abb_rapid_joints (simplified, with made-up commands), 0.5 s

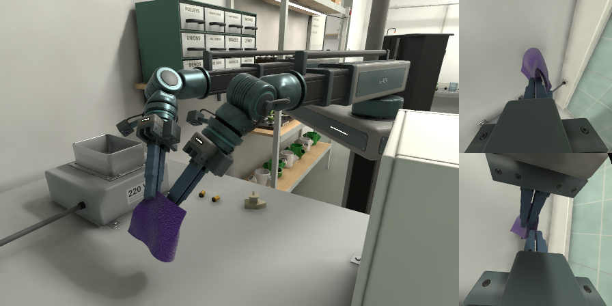R joints -35 163 170 39 -58 -124, 683 428 147, 13 74 -66, 49 53 69, 3. L joints 28 58 58 15 -52 95, 658 442 123, 64 12 -76, 57 58 58, 2. Torso joints 665. Camera 637 864 378, -19 -92 -35, -98 21 0
T_ROB_R: MoveAbsJ [-34.9,163.5,170.5,39.3,-58.0,-124.3], v10, fine, tool0;
T_ROB_R: g_MoveTo 2.9;
T_ROB_L: MoveAbsJ [28.2,57.5,57.5,14.8,-51.5,95.0], v10, fine, tool0;
T_ROB_L: g_MoveTo 2.3;
Set_torso [665.2];

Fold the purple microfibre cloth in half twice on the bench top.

T_ROB_R: MoveAbsJ [-34.9,164.0,170.9,53.9,-45.8,-140.9], v150, fine, tool0;
T_ROB_R: g_MoveTo 5.6;
T_ROB_L: MoveAbsJ [28.0,54.6,54.6,13.0,-31.7,89.8], v200, fine, tool0;
T_ROB_L: g_MoveTo 0.0;
